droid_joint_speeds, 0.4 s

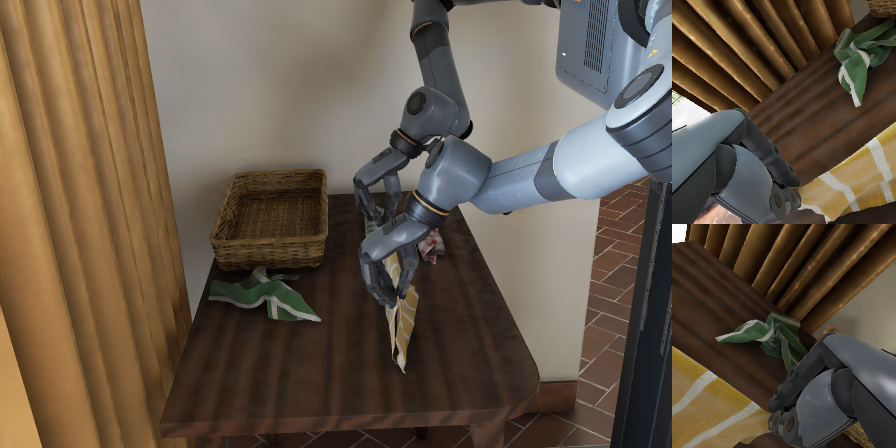R joints 69 61 -113 128 13 -64 115, 444 -108 146, -5 1 -100, 100 -1 -5, 0, tips 15 33 123, 23 46 123, 6 46 124, -13 48 121. L joints 43 70 -88 128 12 -60 94, 449 159 139, -7 0 -100, -100 2 7, 0, tips 16 -32 123, 23 -46 123, 6 -45 124, -13 -48 121. Torso joints 763. Base. Camera 538 1063 648, -1 -92 -40, -100 3 -4

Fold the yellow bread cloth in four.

[0.08, -0.15, 0.02, -0.32, 0.32, 0.25, -0.14, 1.00, 0.000, 0.000, 0.000, 0.000, 0.000, 0.000, 0.000, 0.000, 0.000, 0.000, 0.000, 0.000, 0.09, -0.19, 0.02, -0.32, 0.29, 0.12, -0.15, 1.00, 0.000, 0.000, 0.000, 0.000, 0.000, 0.000, 0.000, 0.000, 0.000, 0.000, 0.000, 0.000, 0.000, 0.000, 0.000, 0.000]
